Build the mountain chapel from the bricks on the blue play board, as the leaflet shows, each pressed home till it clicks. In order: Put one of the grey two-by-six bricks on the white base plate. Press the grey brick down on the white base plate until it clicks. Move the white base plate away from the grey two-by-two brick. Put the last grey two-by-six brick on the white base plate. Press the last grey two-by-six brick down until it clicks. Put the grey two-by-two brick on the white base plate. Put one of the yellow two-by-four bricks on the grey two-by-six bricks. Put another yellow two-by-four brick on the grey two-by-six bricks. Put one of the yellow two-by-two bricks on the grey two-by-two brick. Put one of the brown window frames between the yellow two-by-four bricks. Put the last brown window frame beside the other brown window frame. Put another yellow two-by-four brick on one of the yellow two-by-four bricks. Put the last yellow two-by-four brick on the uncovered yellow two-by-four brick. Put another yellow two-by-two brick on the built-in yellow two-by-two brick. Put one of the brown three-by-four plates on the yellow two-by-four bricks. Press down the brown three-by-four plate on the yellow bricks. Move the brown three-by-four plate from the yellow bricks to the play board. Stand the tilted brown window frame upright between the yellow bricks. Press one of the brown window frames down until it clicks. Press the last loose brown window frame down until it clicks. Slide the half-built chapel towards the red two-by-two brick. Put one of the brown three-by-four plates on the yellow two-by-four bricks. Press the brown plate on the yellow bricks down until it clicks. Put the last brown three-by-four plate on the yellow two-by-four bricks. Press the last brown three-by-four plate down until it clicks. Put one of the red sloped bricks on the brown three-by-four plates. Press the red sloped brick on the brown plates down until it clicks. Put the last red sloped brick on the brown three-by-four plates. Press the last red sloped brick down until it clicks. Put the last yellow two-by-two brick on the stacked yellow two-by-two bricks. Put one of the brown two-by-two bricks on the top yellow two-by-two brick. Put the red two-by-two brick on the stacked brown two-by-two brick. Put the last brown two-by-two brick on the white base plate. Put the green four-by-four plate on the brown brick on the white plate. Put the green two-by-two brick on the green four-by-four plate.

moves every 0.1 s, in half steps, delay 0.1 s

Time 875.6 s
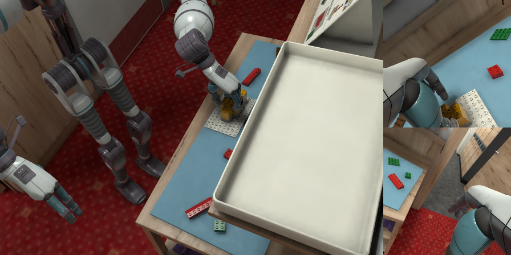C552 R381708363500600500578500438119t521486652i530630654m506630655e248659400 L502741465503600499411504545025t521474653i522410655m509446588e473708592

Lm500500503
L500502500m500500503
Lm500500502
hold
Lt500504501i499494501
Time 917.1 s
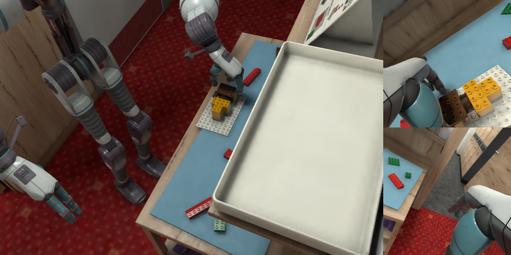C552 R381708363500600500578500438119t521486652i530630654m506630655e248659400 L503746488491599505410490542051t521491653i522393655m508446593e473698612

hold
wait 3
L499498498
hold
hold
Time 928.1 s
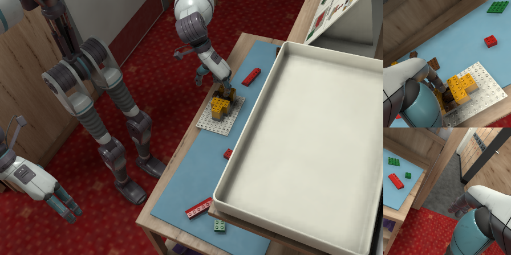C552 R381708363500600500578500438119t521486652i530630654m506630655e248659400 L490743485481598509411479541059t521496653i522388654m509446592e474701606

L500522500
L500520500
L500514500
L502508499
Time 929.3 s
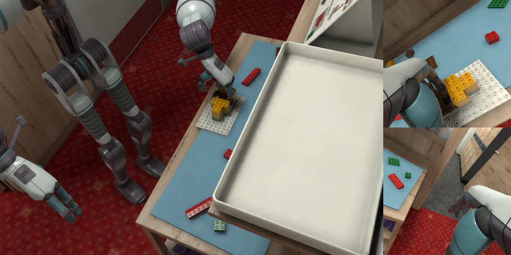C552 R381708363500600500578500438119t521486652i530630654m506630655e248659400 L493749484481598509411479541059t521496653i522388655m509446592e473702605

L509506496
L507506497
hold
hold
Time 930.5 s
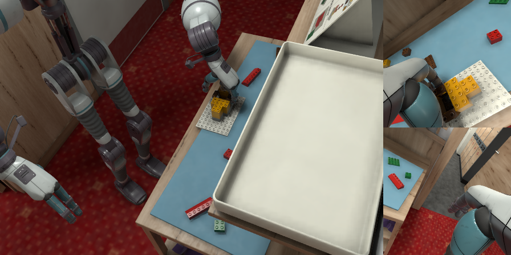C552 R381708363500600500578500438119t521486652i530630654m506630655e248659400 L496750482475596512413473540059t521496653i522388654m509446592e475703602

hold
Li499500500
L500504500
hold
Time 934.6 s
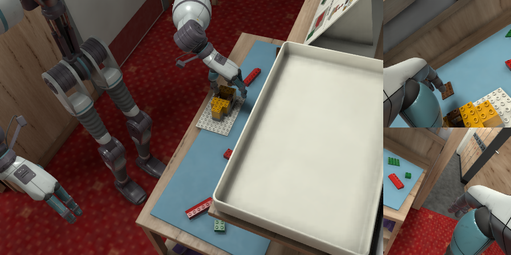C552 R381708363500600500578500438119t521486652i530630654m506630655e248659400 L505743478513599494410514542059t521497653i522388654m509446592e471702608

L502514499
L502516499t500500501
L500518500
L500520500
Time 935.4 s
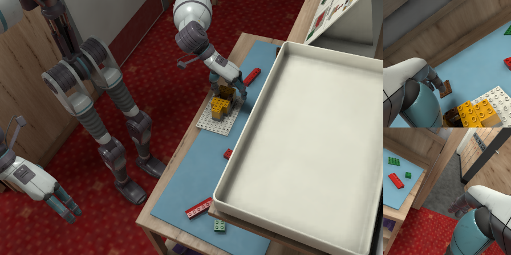C552 R381709363500600500578500438119t521486652i530630654m506630655e248659400 L505744477510599495410511542058t520495653i522388654m509446592e472702607

L503500501
L502492499
L502488499t501502500
L507484497
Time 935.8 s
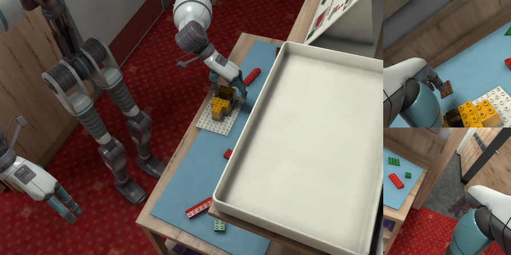C552 R381708363500600500578500438119t521486652i530630654m506630655e248659400 L506743478511599495410512542059t522496653i522388654m509446592e471702608

L522486491
L538492482t500499500e519494483
L545500479
L542502480
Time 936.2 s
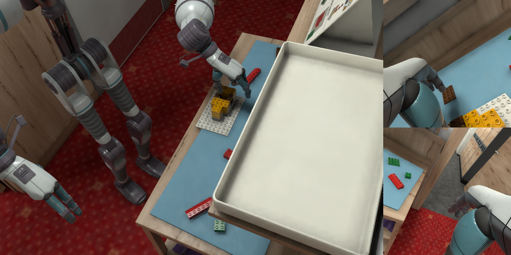C552 R381708363500600500578500438119t521486652i530630654m506630655e248659400 L511741475513599494410514542059t522497653i522388654m509446592e475701604

L529504486t499500500
L516502491
L507502497
hold
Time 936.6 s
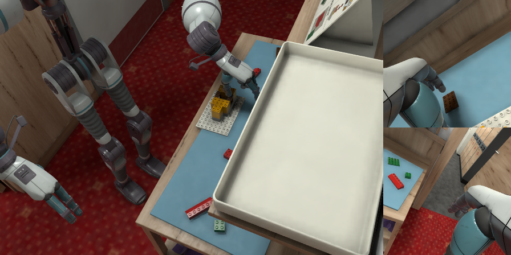C552 R381708363500600500578500438119t521486652i530630654m506630655e248659400 L517741472512599494410514542059t521496653i522388654m509446592e476701602

hold
hold
L498504501
L498508501
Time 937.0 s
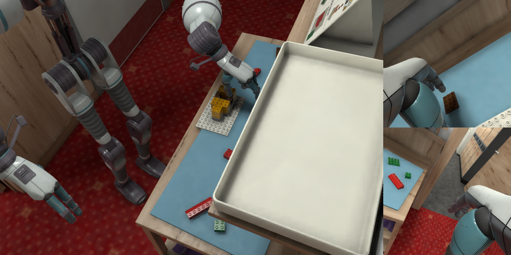C552 R381708363500600500578500438119t521486652i530630654m506630655e248659400 L517741472513599494410514542059t521497653i522388654m509446592e476702602

L500510500
L500510500
L498510501
L498510501
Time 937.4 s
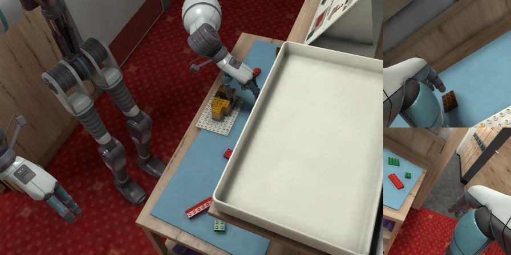C552 R381708363500600500578500438119t521486652i530630654m506630655e248659400 L517743472513599494410514542059t521496653i522388654m509446592e475702602

L498514501
L498516501
L499518503t501499500
L501522502
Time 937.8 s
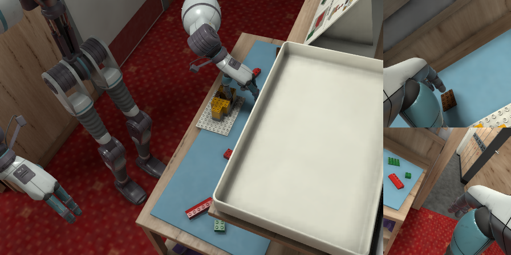C552 R381708363500600500578500438119t521486652i530630654m506630655e248659400 L516744472512599494410513542059t520496653i522388654m509446592e475702602

Lt502500500
hold
L501514502
L501508502
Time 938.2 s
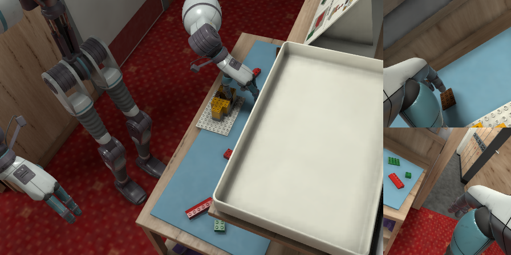C552 R381709363500600500578500438119t521486652i530630654m506630655e248659400 L516744473510599495410511542058t521495653i522388654m509446592e475702602

L502500499
L502492499t502502500
L498486501
L493484503e503490507
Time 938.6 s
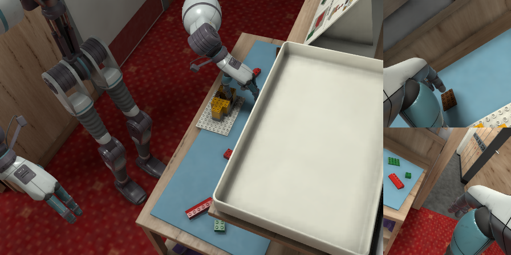C552 R381708363500600500578500438119t521486652i530630654m506630655e248659400 L516743473512599494410513542059t522497653i522388654m509446592e475702602

L481488510500500500500t499500500e503490512
L470492517502500506500
L455500528504500509500
L448494531505500511500
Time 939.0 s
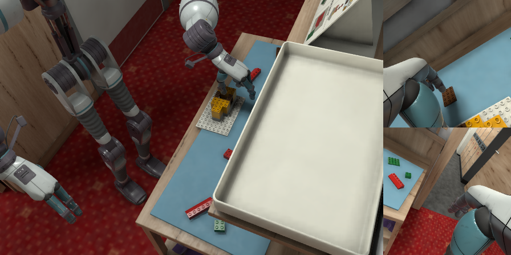C552 R381708363500600500578500438119t521486652i530630654m506630655e248659400 L511741475510599495410511542059t522497653i522388654m509446592e475701604

L443498535507500512500
L448498531507500510500
L457500522506500508500
L472498516505500507500
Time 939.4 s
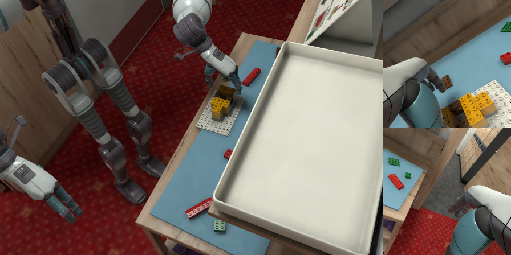C552 R381708363500600500578500438119t521486652i530630654m506630655e248659400 L499740482503600499409503542059t522497653i522388654m509446592e473699609

L486500508502500506500e504492505
hold
hold
hold
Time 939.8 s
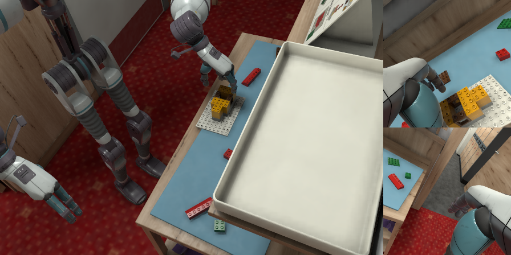C552 R381708363500600500578500438119t521486652i530630654m506630655e248659400 L497740484500600500409500542059t522497653i522388654m509446592e473698611

L498504486t500497500i500503500
L498510468t500496500
L496518454499500498500t500487501i500512501m500500498
L496522450t500497500i500502500m500500501
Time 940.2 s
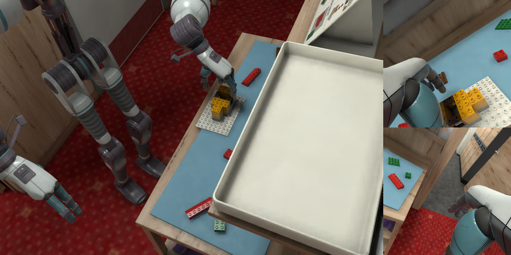C552 R381708363500600500578500438119t521486652i530630654m506630655e248659400 L496742478500600500409500542052t522492653i522393655m509446592e472703605

L496532465m500500501
L500538485
L499538498
L498528501
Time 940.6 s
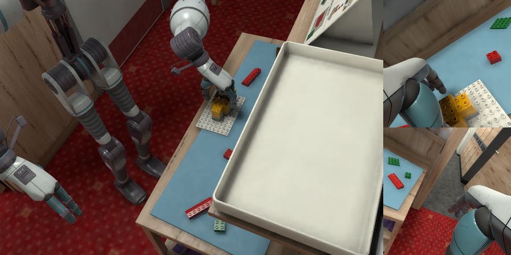C552 R381708363500600500578500438119t521486652i530630654m506630655e248659400 L496748473500600500409500542052t522491653i522392654m508446593e471707600

L498516501
hold
hold
hold
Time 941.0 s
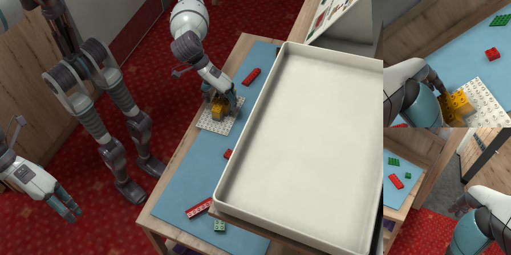C552 R381708363500600500578500438119t521486652i530630654m506630655e248659400 L496751473500600500409501542052t522491653i522392654m508446593e469708601

L501500502t500497500i500503500
Lt500494500i500506500
hold
Lt500495500i500506500
Lt500496500i500505500
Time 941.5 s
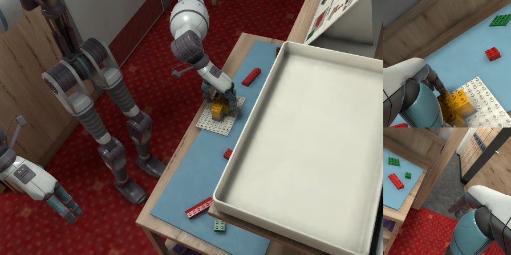C552 R381708363500600500578500438119t521486652i530630654m506630655e248659400 L496751473501600499409501542045t522487653i522397654m508446593e469708601

Lt500496500i500505500
Lt500496500i500505500
Lt500496500i500499500
Lt499498500i500503500
Lt500491499i501510499m500500497
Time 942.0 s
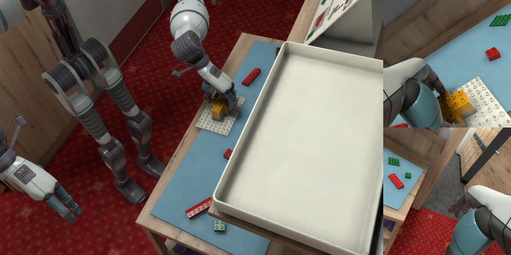C552 R381708363500600500578500438119t521486652i530630654m506630655e248659400 L496751473500600499409501542039t522482653i522401655m508446593e469708601

Lt501486498i502517498m500501496
Lt501484498i502517498
Lt501483498i502518498m500500496
Lm500500496
Lm500500496
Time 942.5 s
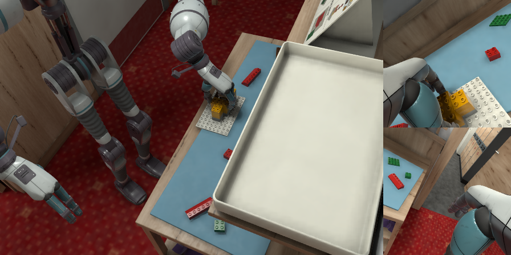C552 R381708363500600500578500438119t521486652i530630654m506630655e248659400 L496751473501600499409501542036t522481653i522403654m509446588e469708601

L505500496500502500500m500500496
L512500493500504500500
L519500490500504500500m500500496e515492494
L523500488500504500500e517490493
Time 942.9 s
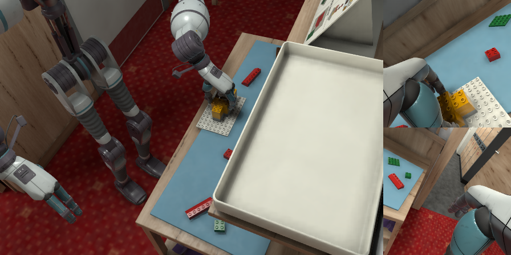C552 R381708363500600500578500438119t521486652i530630654m506630655e248659400 L497751472501600500410501544036t522482653i522404655m509446583e471707600

L524500485500506500500i502516498m500499497
L523500488500506500500
L518500490
L514500492499502498500m500499499
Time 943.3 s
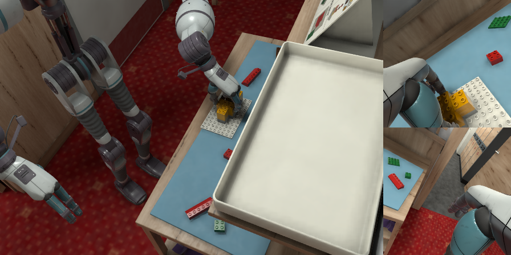C552 R381708363500600500578500438119t521486652i530630654m506630655e248659400 L502751470500600500412500547037t522482653i522404655m509445580e473706598

L508500494499502498500
hold
hold
hold
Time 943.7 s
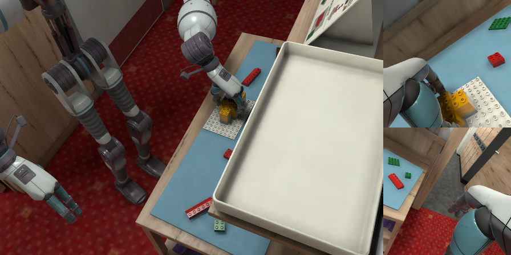C552 R381708363500600500578500438119t521486652i530630654m506630655e248659400 L504751469501600500412501548038t522482653i522403655m509445579e474706598

Lt500491499i501508499
Lt500501500i500501500
Li500499500
hold
Lt500501500i500499500
Li500499500
Lt500505500i500495500m500500501
Lt500507500i500493500m500501506
Lt500505500m500500507
Lm500500507
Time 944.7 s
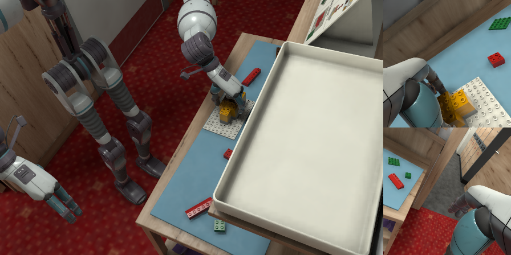C552 R381708363500600500578500438119t521486652i530630654m506630655e248659400 L504751469501600500412501548049t522490653i521395655m509445584e473706598

Lm500500507
Lm500501506
L500498500m500500505
L500496500
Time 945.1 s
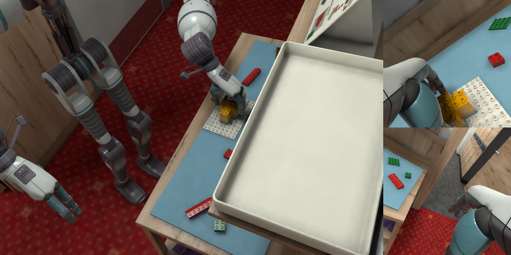C552 R381708363500600500578500438119t521486652i530630654m506630655e248659400 L504751469501600500412501548050t522490653i521394655m509446591e473706598

L500494500m500500501
L500492500
L501486502
L503474501
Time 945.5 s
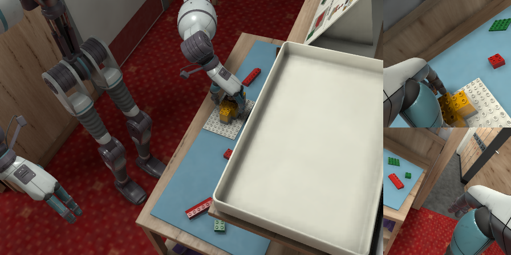C552 R381708363500600500578500438119t521486652i530630654m506630655e248659400 L504749469501600500412501548050t522490653i521394655m509446593e474705598

L504466500
L504464500
L504472500
L504486498
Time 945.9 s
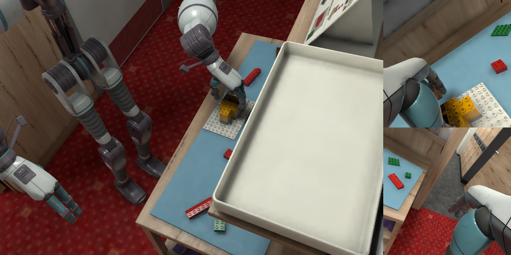C552 R381708363500600500578500438119t521486652i530630654m506630655e248659400 L504743469501600499412501548050t522490653i521394655m509446593e476704597

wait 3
Li500499500
Lt500505501i500493501
Lt500514501i500485501
Lt500518499i500484499
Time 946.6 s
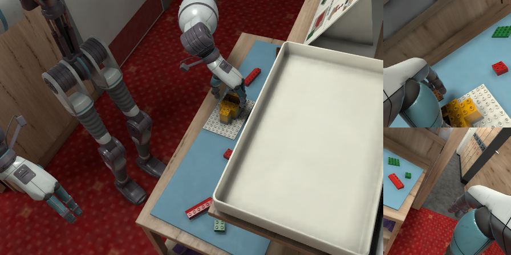C552 R381708363500600500578500438119t521486652i530630654m506630655e248659400 L505742469501600500412501548052t522491653i521392655m509446593e476704597

Lt500518498i501485497
hold
Li500492498
hold
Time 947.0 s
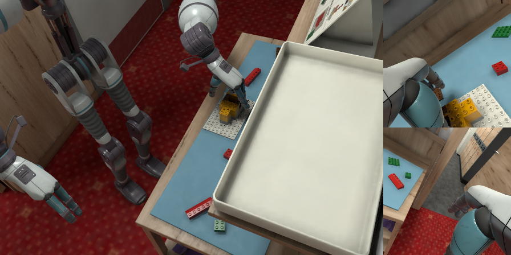C552 R381708363500600500578500438119t521486652i530630654m506630655e248659400 L505742469501600500412501548082t522513652i522375654m509446593e476704597

hold
L520496502t500494502i500506502
L544492505501498502500t500491502i500510502
L570490507t500488501i500512501e526476504
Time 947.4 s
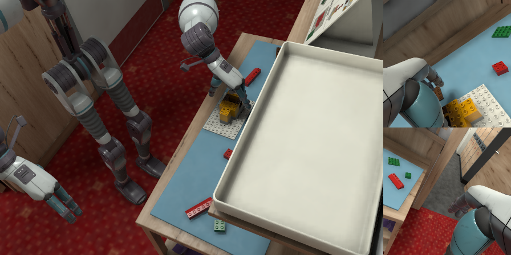C552 R381708363500600500578500438119t521486652i530630654m506630655e248659400 L506741469501600500412501548084t522513652i522372653m509446593e477703597

L586490509499498503500t500488500i500511500e530470505
L599488514500496500500t499490500i499510500e528470504
L600490516500496500500t499491500i499510500e523474503
L577526513t500490500i500505500e509490501
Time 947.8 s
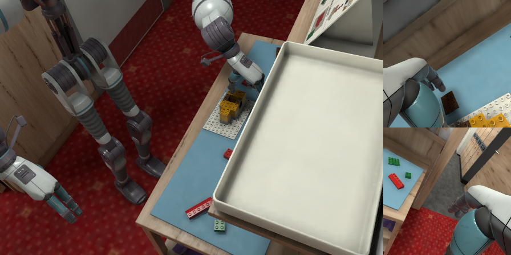C552 R381708363500600500578500438119t521486652i530630654m506630655e248659400 L524739471500600500411500546061t522498653i522388655m509446593e482698598

L549564508500498500500t500493499i500503500e493508499
L523572503t500497500i500504499e484516498
L509556501t500498499i500504498e485516500
L500534500t500496500i500504500
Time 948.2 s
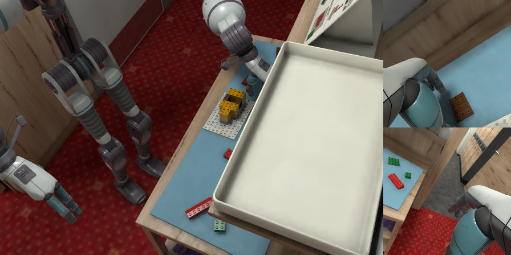C552 R381708363500600500578500438119t521486652i530630654m506630655e248659400 L536750473499600501411499545048t521489653i521396654m509446593e482698597

L496514502t500499500i500500499
Lt497500499
hold
Lt498500499
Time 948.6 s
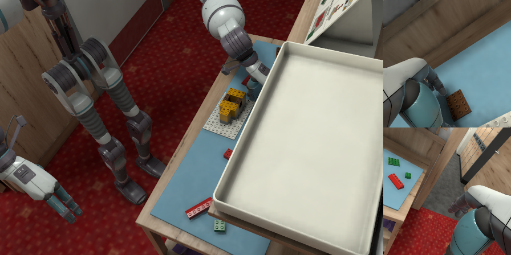C552 R381708363500600500578500438119t521486652i530630654m506630655e248659400 L536753474499600500411499545045t520487652i521397653m509446593e481699597

hold
L503504492500498500500t501500500
L511510480
L515520474499498498500
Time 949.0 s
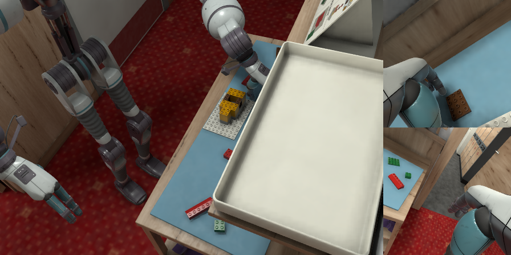C552 R381708363500600500578500438119t521486652i530630654m506630655e248659400 L536753473499600500410499544045t519487652i521397653m509446593e481699596

L515530474t501500500
L510534483
L505528491
L501520497
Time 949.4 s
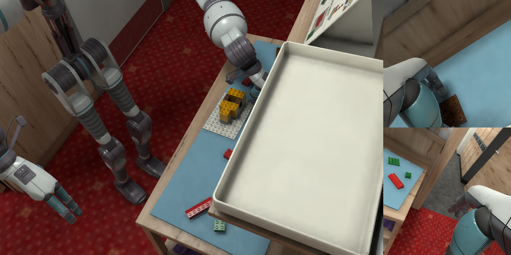C552 R381708363500600500578500438119t521486652i530630654m506630655e248659400 L539759468500600500410500544045t520487652i521397653m509446593e481703590

hold
hold
hold
L499510503t501500499i500502497
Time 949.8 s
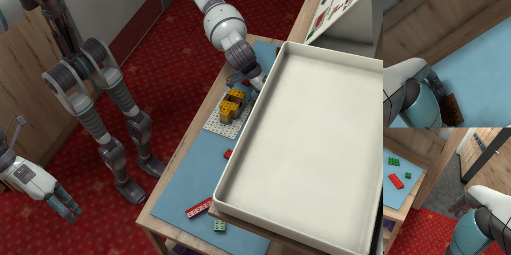C552 R381708363500600500578500438119t521486652i530630654m506630655e248659400 L540762468500600500410500544045t520487652i521397653m509446593e480704590

L499520503t502496494i501505491
L497526503t503492486i502508486
L498526501500500500500t504488483i503509486
Lt503488487i500502497
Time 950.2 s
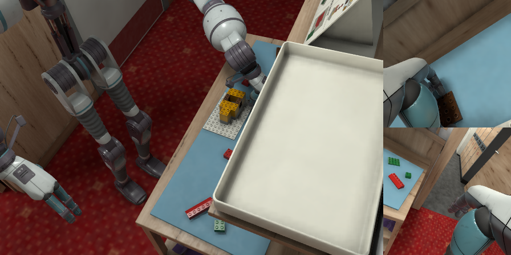C552 R381709363500600500578500438119t521486652i530630654m506630655e248659400 L539765468499600500410499544034t523480639i524406639m509446593e479704590

L504506498t500496498i500502501
Lt499497502i501505502m500500498
Li501505500m500500497
Lm500500497
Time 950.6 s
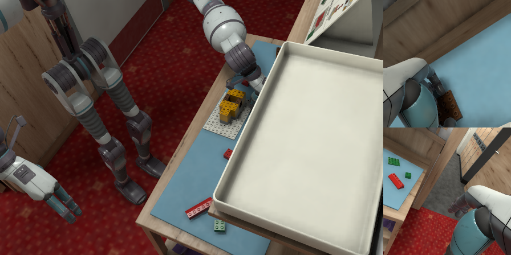C552 R381708363500600500578500438119t521486652i530630654m506630655e248659400 L539765468500600499410501544033t524479638i524405639m509446592e479705590

L498506501t499497500m500500498
L498488501
L496466502e514484507
L494438502500502500500t500496499i501505499m500500499
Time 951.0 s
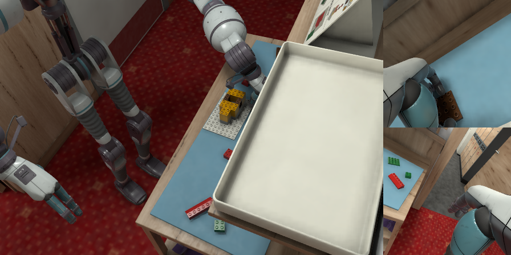C552 R381709363500600500578500438119t521486652i530630654m506630655e248659400 L539763468500600500410500543033t523478639i524405640m509446589e479704590

L486424508
L464426517501502502500t500495498i500506498m500500498
L441434525501502502500
L423450535500504500500t500493498i501507498m500500498
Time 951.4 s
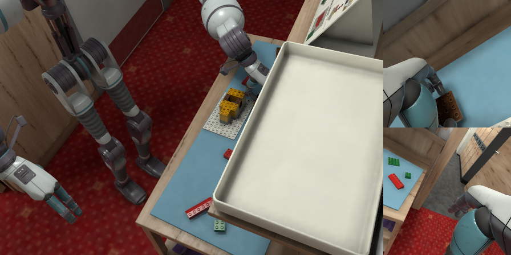C552 R381708363500600500578500438119t521486652i530630654m506630655e248659400 L534748471500600500411500545033t523479638i524406639m509446588e482700594

L412470539501504502500
L414488538501504502500t500491499i501508498m500500498e484486550
L427500533e486488543
L447512524501502502500t500490498i501510497
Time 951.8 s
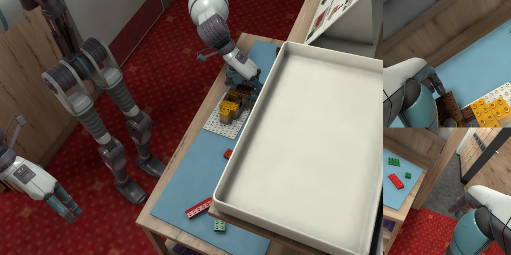C552 R381708363500600500578500438119t521486652i530630654m506630655e248659400 L516741478501600499412501547033t523479638i524406639m509446585e479697605

L469518513
L487512505
Lt501488498i502512497m500500498
L500500500
